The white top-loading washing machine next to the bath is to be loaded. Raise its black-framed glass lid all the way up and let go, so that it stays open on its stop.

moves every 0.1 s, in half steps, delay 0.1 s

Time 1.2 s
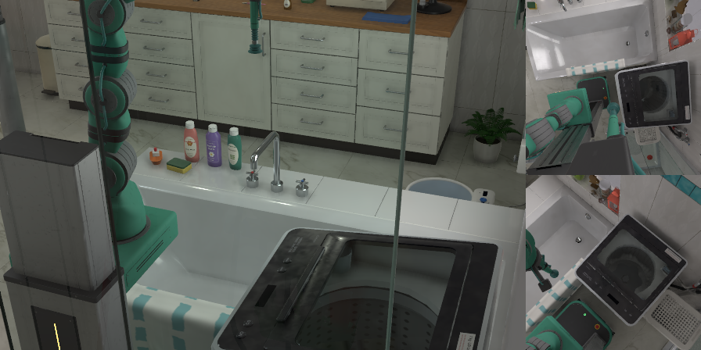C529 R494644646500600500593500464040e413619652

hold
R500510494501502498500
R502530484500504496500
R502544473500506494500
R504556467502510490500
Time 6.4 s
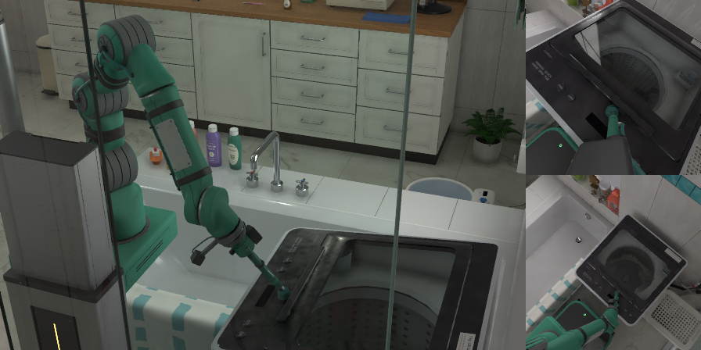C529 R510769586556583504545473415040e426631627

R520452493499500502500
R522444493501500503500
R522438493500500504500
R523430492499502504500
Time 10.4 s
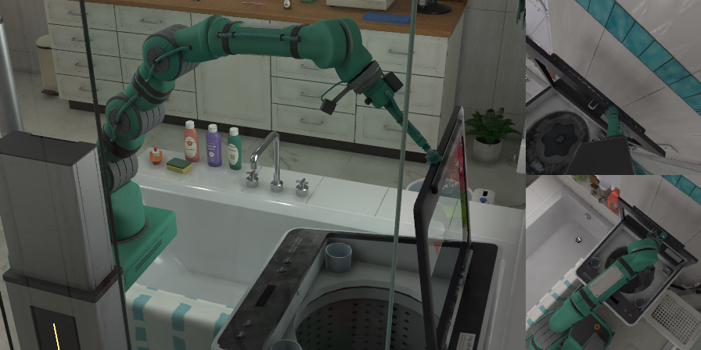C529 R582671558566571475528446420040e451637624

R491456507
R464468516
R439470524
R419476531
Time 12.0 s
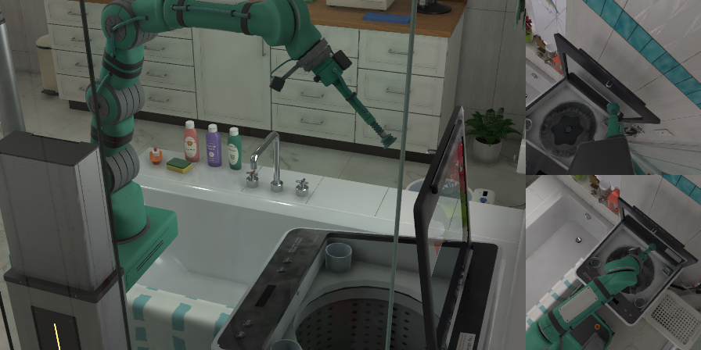C529 R559664568565571474527446420040e428623637

hold
hold
hold
hold
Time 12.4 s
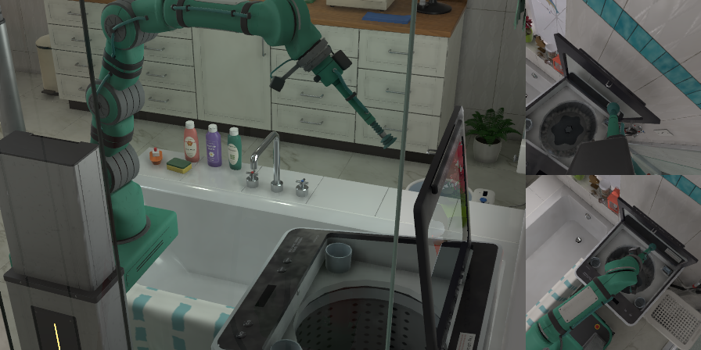C529 R559664568565571474527446420040e428623637

done
